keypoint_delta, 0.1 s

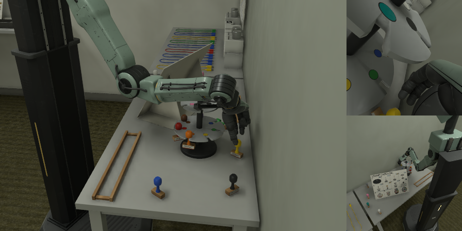R 225 636 1034, 24 97 -8, 33 0 94, 51, tips 19 21 149, 31 90 150, 8 91 150, -13 48 79. Base. Camera 728, 0 47 88, 100 0 0

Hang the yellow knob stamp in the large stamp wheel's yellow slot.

R505520501506500516495500484t500510500i500490500m500490500r499500499 B500500500
